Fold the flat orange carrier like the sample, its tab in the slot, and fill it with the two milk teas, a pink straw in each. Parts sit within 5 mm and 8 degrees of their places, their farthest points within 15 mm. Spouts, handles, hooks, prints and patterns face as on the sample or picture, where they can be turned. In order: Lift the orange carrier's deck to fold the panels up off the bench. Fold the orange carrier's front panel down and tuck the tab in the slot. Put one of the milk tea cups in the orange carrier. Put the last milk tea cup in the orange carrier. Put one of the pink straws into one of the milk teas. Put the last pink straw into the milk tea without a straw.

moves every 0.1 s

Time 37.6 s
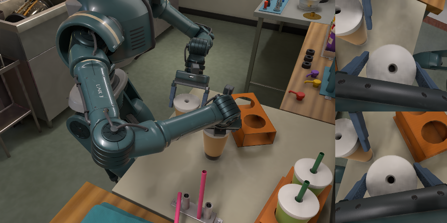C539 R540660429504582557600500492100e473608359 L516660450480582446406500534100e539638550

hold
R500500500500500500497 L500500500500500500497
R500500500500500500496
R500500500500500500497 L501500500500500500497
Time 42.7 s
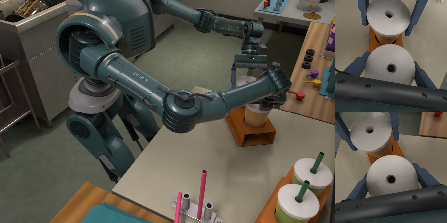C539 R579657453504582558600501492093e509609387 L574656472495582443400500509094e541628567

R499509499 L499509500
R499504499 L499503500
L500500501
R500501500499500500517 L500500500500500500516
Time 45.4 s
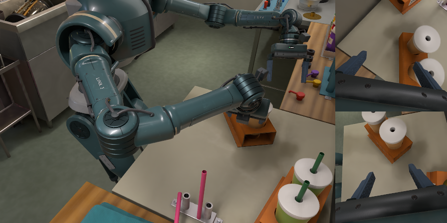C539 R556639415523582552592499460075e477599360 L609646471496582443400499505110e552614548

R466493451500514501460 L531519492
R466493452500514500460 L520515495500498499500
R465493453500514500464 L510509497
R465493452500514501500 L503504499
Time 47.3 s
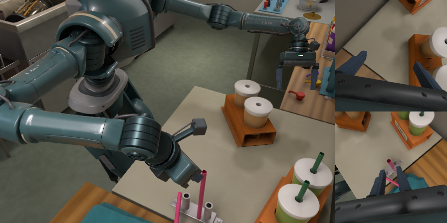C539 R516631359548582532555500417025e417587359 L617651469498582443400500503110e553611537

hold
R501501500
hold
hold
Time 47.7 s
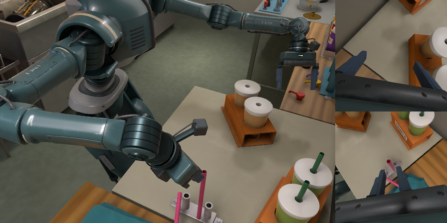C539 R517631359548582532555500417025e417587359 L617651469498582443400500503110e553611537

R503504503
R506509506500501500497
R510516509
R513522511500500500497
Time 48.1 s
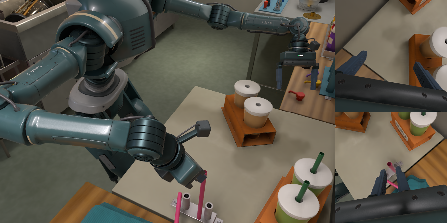C539 R519635362548582532555500416022e419587359 L617651469498582443400500503110e553611537

R515525511
R515525509499500500497
R511519507
R507512505500500500500
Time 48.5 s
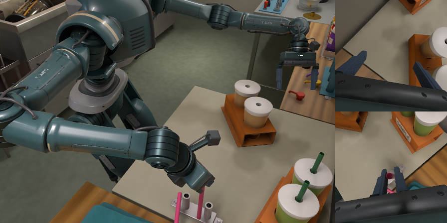C539 R525645366548582531555500416016e425589357 L617651469498582443400500503110e553611537

R504506502
hold
R500501500
R500500500500500500497
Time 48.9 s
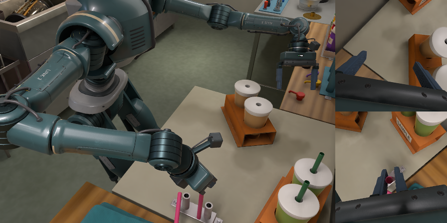C539 R526647366548582531555500416016e426589356 L617651469498582443400500503110e553611537

hold
R500500500500500500497
hold
hold
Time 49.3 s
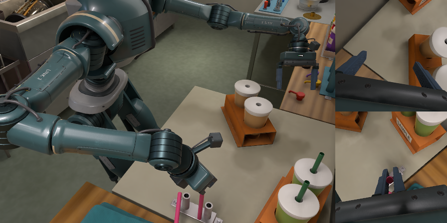C539 R526647367548582531555500416011e426589356 L617651469498582443400500503110e553611537

R500500500500500500497
hold
hold
hold
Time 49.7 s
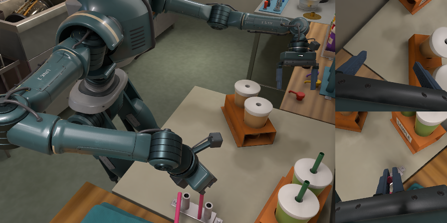C539 R526647367548582531555500416007e426589356 L617651469498582443400500503110e553611537

R499492500
R499482500
R500469500
R501459501
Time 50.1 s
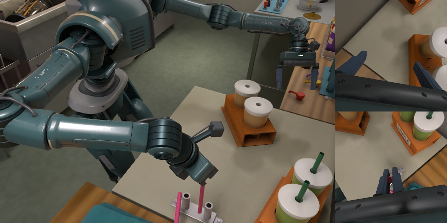C539 R526637366548582531555500416007e425589356 L617651469498582443400500503110e553611537

R502454505
R505453511
R510459522
R515466532
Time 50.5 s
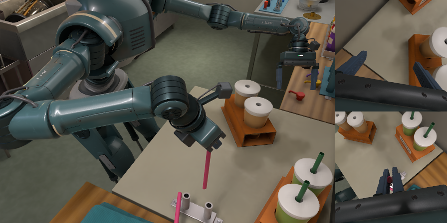C539 R529618373548582531555500416007e428589356 L617651469498582443400500503110e553611537

R521476542
R524483549
R525488553e541502495
R526491555501499500500e545499498 Le501498500
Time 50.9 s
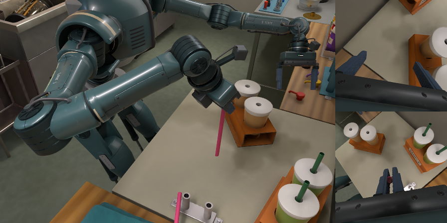C539 R539610395548582531555500417007e444590353 L617651469498582443400500503110e553610537

R525494554
R526495555
R526495555
R525495555
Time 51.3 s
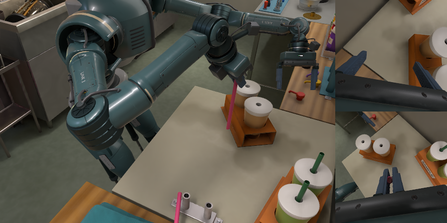C539 R550608419547582532556500417007e468590356 L617651469498582443400500503110e553610538

R525495554
R526496554e551490524
R526496554
R525496555
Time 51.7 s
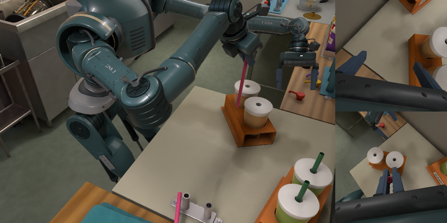C539 R562606443547582531556500417007e491586367 L617651469498582443400500503110e553611538

R524498555501499499500
R525500554
R525503552
R523506550
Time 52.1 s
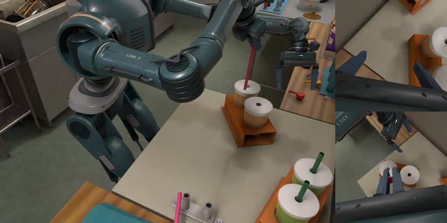C539 R572607467547582532556500417007e509583384 L617651469498582443400500503110e553611538

R519508541500500500500
R515507531
R509504517
R504502508
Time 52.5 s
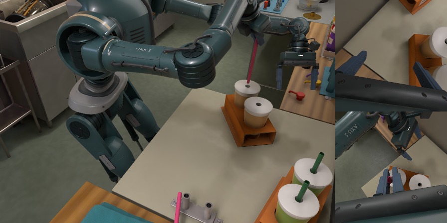C539 R578609478547582532556500417007e517583397 L617651469498582443400500503110e553611538

hold
hold
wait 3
R500500499
hold
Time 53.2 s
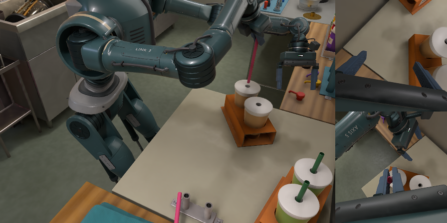C539 R578609478547582532556500417007e517583397 L617651469498582443400500503110e553611538

hold
hold
R500502500
R500505500
R500508500
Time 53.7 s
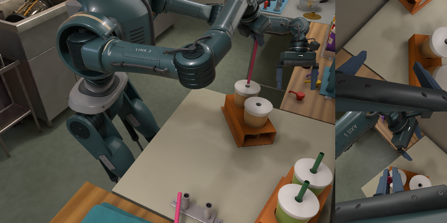C539 R578611478547582532556500417007e517584397 L617651469498582443400500503110e553611538

R500510501
R500513501
R500518500
R500525500
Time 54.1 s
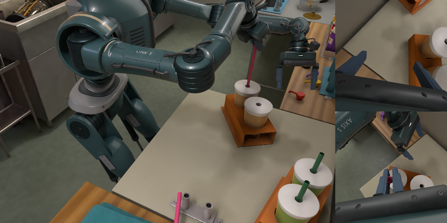C539 R578616479548582532557500418008e517587396 L617651469498582443400500503110e553611538

R500536500
R501542500
R500545499
R500545499
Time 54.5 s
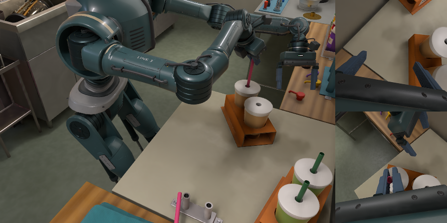C539 R578630479548582533557500418007e516595395 L617651469498582443400500503110e553611538

R500544499
R500538500
R500530500
R500521500e499507501
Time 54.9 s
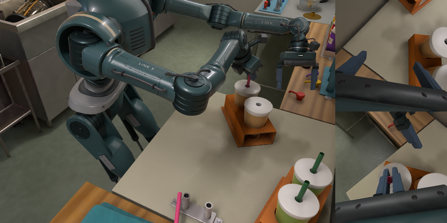C539 R578645479547582533557500418007e515602395 L617651469498582443400500503110e553611538

R500512500
hold
hold
hold
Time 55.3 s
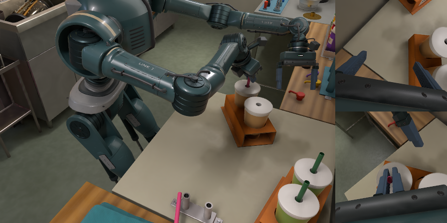C539 R578646479548582533557500418007e515602395 L617651469498582443400500503110e553610538

hold
R499505499500500501525
R498503498
R494495495
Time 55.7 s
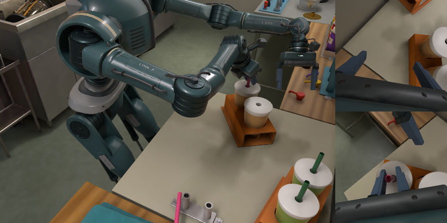C539 R577647478547582533557500418026e515603395 L617651469498582443400500503110e553610538

R487489491
R480487485499500500500
R474489479498498501500
R470495471495496503500
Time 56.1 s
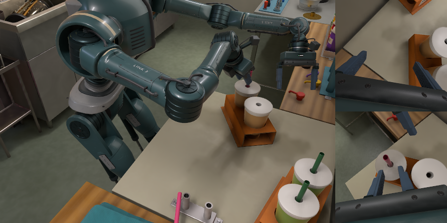C539 R567642470546583532558499419032e511600387 L617651469498582443400500503110e553610538

R468503464491493505500
R467511458488490508500
R466517452485488510497e476489473
R465520450484487510500
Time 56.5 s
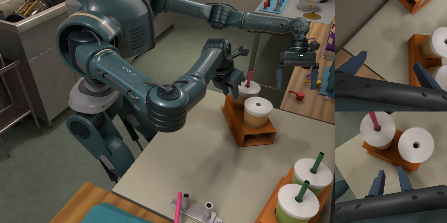C539 R553647451532593521570492429029e501596375 L617651469498582443400500503110e553610538

R465520449483486511497
R465520448483486511500
R465520448483486511500
R465520447483486511500
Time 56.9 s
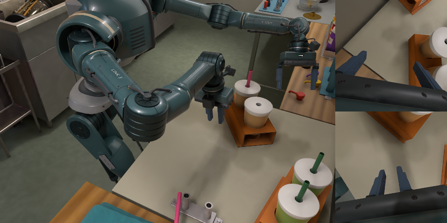C539 R539655431517599504583488446026e490594366 L617651469498582443400500503110e553610538

R466519447483487511500e477494486
R467519448484487510500
R467518448484487510500
R466518448483487510500
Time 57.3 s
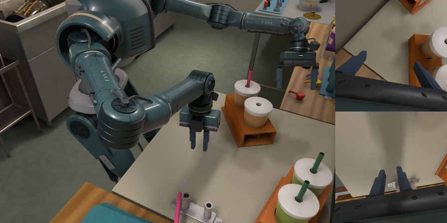C539 R523664406502598479595492469026e478593360 L617651469498582443400500503110e553610538

R468516450483487510500
R472514456486489509500
R478511465489491507500
R486507477492494505500
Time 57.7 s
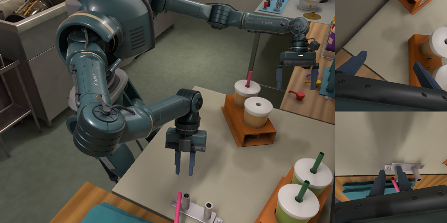C539 R512669389496592462599498485026e468595356 L617651469498582443400500503110e553610538

R492504488496497503500
R497502496498499501500
hold
R500500500
hold
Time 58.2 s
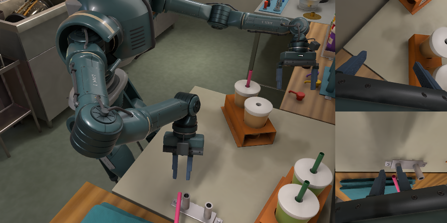C539 R510670386495591458599500488026e467595356 L617651469498582443400500503110e553610538

R500499499
R500497497
R499494492
R498493483500501500500
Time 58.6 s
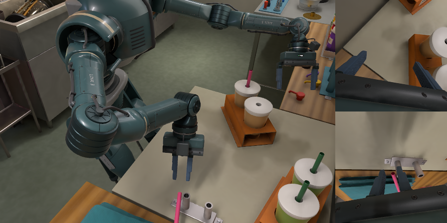C539 R510669383495591458599500488026e465594355 L617651469498582443400500503110e553610538

R497493475500501500497
R496494471
R496497470
R496504474500500500497
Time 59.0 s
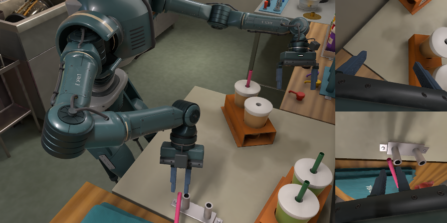C539 R508667371494591458599500487020e454593354 L617651469498582443400500503110e553610538

R497511481
R498516487500500500497
R499518490
R499515493
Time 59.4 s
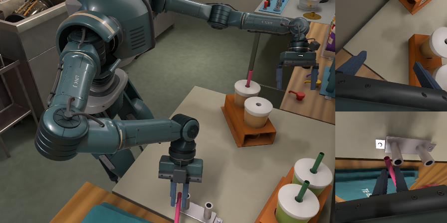C539 R508674365494591458599500487017e451594353 L617651469498582443400500503110e553610538

R500511496e504499500
R500506498
R500502499
hold
